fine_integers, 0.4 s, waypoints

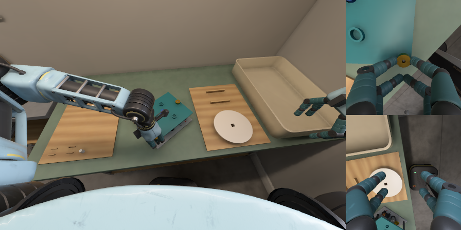R 315 -422 1038, 0 -1 -100, -100 -1 0, 63, tips 19 -40 131, 19 40 131, -19 40 131, -19 -40 131. L 299 94 897, 0 0 -100, -71 -71 0, 20, tips 19 18 130, 19 -18 131, -19 -7 127, -19 7 127. Base. Camera 123 1 1350, 55 2 -84, 4 -100 0
31507,-42205,103814,22307,-22063,89,6341,1858,-3999,13098,1857,3962,13138,-1857,3996,13068,-1857,-3985,13136,29882,9386,89716,29027,-12010,-31,1982,1902,1828,13009,1857,-1774,13066,-1857,-684,12693,-1857,684,12670,0,0,0

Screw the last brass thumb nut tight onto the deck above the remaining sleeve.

31472,-42212,103815,22307,-22058,91,6419,1858,-4059,13112,1857,3976,13137,-1857,4072,13123,-1857,-4023,13136,31666,9841,89794,18537,-25376,-89,535,1883,1076,12786,1857,-520,12589,-1857,-511,12624,-1857,513,12596,-3,-2,1
